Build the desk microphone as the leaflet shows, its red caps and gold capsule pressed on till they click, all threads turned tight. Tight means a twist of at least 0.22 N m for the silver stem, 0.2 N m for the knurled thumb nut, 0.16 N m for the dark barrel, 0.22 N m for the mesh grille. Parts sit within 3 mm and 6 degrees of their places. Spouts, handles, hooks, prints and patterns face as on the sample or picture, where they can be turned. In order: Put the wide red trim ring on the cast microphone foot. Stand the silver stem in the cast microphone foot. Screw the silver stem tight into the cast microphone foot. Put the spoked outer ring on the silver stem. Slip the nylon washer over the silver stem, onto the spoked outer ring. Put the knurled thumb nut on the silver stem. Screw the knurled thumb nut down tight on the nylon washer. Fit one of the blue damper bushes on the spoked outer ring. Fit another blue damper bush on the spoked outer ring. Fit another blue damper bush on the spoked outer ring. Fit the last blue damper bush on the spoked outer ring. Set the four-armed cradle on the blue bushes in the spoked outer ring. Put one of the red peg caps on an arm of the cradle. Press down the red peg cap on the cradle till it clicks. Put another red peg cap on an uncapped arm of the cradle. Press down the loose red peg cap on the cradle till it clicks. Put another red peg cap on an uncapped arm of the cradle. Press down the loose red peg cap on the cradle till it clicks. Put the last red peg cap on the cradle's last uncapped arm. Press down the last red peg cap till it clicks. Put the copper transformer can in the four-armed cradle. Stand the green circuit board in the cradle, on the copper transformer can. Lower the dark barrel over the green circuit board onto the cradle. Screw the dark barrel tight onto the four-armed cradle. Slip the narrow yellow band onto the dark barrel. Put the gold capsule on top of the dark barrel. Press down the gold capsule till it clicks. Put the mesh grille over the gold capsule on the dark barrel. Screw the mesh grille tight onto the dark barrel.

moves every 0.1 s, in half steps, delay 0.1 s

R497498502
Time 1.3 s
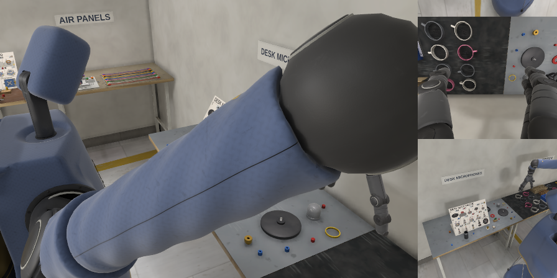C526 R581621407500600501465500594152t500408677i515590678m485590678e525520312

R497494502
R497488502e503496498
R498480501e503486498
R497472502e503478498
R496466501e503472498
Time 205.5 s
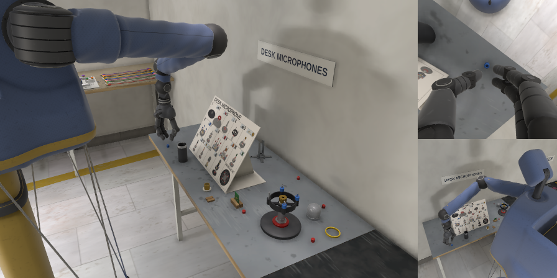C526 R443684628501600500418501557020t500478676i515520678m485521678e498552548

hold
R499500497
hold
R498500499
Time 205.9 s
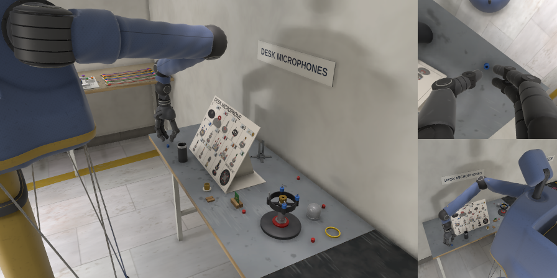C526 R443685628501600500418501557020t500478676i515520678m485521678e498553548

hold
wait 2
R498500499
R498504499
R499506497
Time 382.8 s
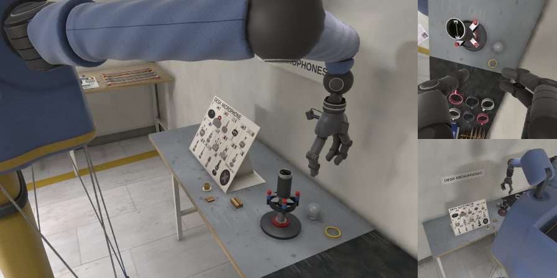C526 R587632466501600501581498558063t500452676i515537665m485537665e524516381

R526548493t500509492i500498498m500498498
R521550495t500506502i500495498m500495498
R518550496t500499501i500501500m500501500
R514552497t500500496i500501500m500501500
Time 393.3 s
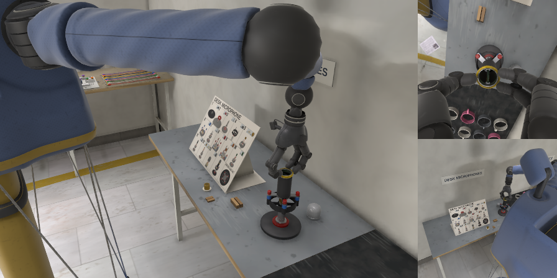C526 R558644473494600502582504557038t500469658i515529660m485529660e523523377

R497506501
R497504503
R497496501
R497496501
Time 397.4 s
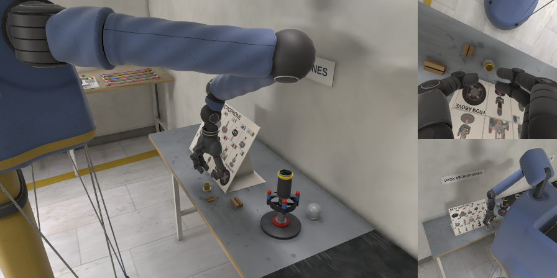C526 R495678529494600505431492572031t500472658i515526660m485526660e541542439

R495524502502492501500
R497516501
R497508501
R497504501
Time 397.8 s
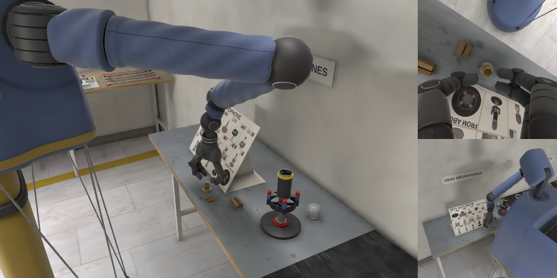C526 R494686530493600506424491564031t500472658i515526660m485526660e541546441

hold
hold
hold
R496504499
R496512499
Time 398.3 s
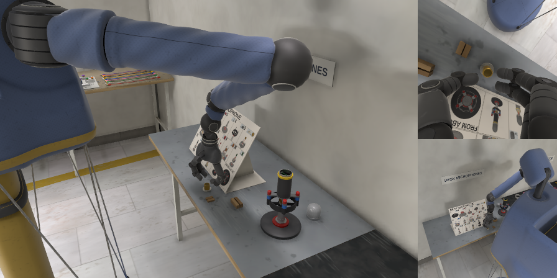C526 R494687530493600506424491564031t500472658i515526660m485526660e541547441

R496526499
R497532501
R497530501
R497522501
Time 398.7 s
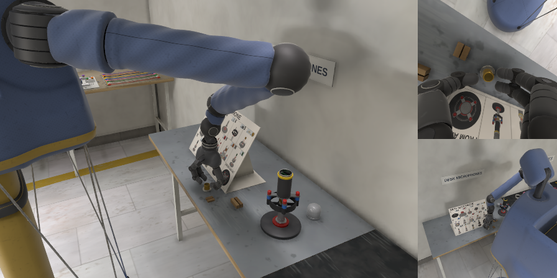C526 R494692530493600506424491564031t500472658i515526660m485526660e540550442

R496514499
R497506501
hold
R497498501
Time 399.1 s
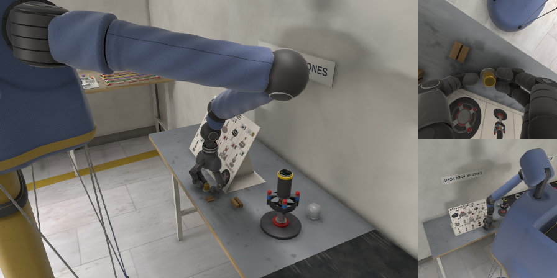C526 R494696530493600506424491564031t500472658i515526660m485526660e540553442

Rt500504500i500496500m500496500
Ri500495500m500495500
Rt500504500i500495500m500495500
Rt500503500i500495500m500495500
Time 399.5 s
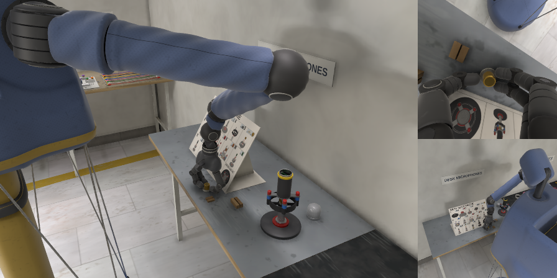C526 R494696530493600506424491564025t500475658i515522660m485523660e540553442

Rt500503500i500495500m500495500
Rt500503500i500495500m500495500
Rt500503500i500495500m500495500
Rt500504500i500495500m500495500
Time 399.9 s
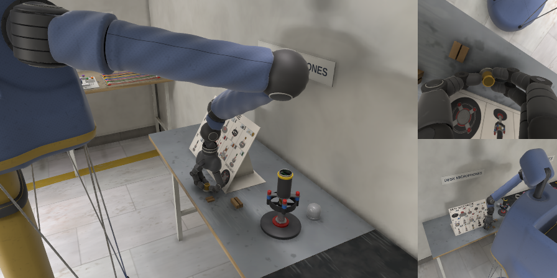C526 R494696530493600506424491564016t500479659i515517660m485517660e540553442

Rt500500499i500499499m500499499
Rt500503498i500498498m500498498
Rt500505496i500496497m500496497
Rt500507496i500495497m500495497
Rt500507497i500494498m500494498
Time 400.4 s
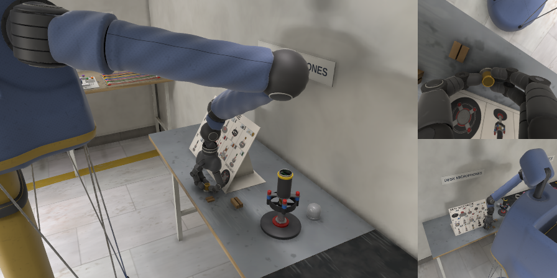C526 R494696530493600506424491564013t500480658i515515660m485516660e540553442

hold
hold
R498488499e501492498
R498478499e503480497
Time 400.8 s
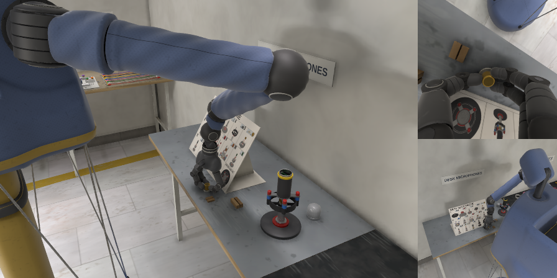C526 R494696530493600506424491564013t500480658i515515660m485515660e540553442

R501462498e503474491
R504446495
R514428486
R525416477
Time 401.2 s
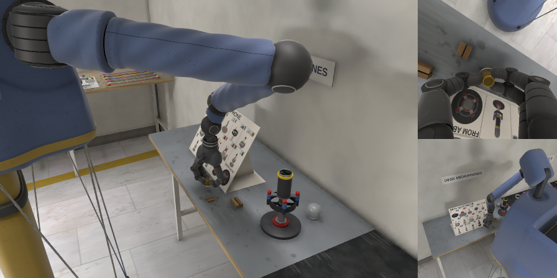C526 R495687529493600506424491564013t500480658i515515660m485515660e541548440

R539416465e499440434
R550420452e494436425
R559430445
R564438443
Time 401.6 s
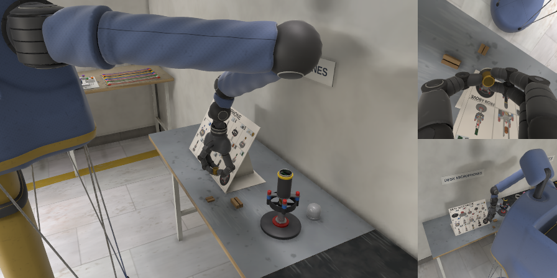C526 R504670520493600507424491564013t500480658i515515660m485515660e540535427

R567442440
R569442440e477462413
R567442440e474466420
R567444440e473468424
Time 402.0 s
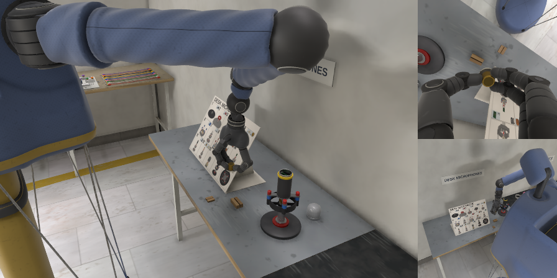C526 R517660509493600507424490564013t500480658i515515660m485515660e536527408

R565444439e470476425
R567440440e470474431
R567442442
R567442442
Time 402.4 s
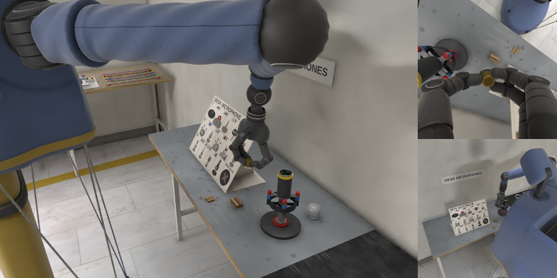C526 R533647494493600507424490564013t500480658i515515660m485515660e530520391

R567442440
R567442442
R563448445e477486464
R557456449e481484471
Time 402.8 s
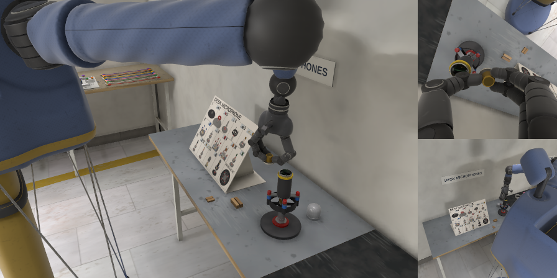C526 R548635482493600507424490564013t500480658i515515660m485515660e523518379

R546484457e487498478
R533510469
R517528483
R507530494
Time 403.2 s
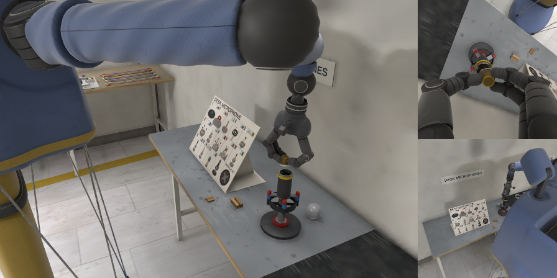C526 R557634473493600506424490564013t500480658i515515660m485515660e520516374

R498522499
R496512500
R496506500
hold
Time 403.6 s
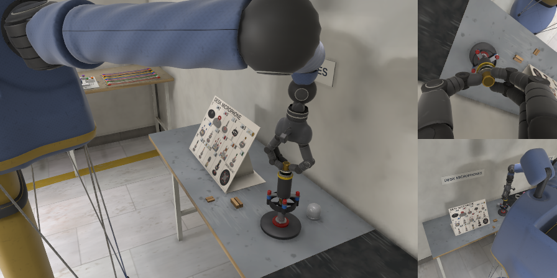C526 R558639473493600506424491564013t500480658i515515660m485515660e521518375

hold
R497498501
hold
hold
hold
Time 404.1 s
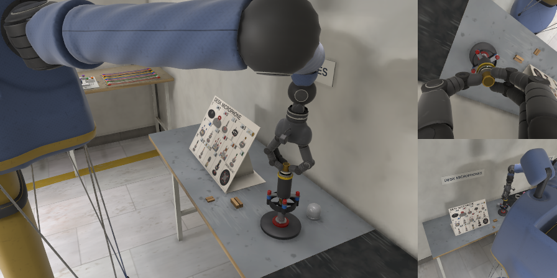C526 R558639473493600506424491564013t500480658i515515660m485515660e521519375

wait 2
R496498500502500501500
R497500501503500503500
R497504501
R496506500
R496506500t500506498i500494496m500494496
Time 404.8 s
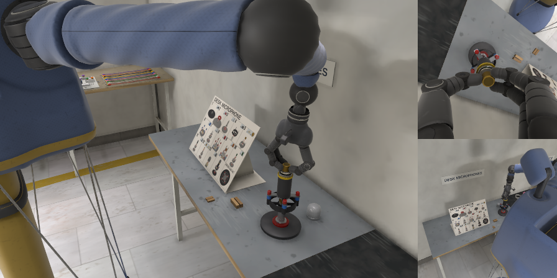C526 R558640473492599507424489564013t500480658i515515660m485515660e521519374

R496506500
R497506501
R497506501
R496496500
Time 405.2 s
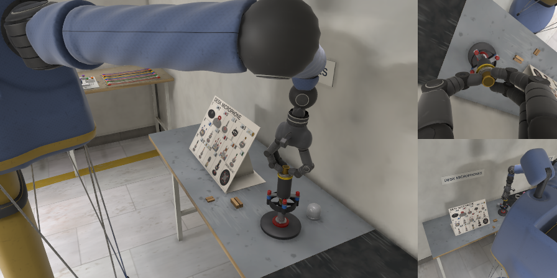C526 R558642473492599507424489564013t500480658i515515660m485515660e521520375

hold
R497498501
hold
hold
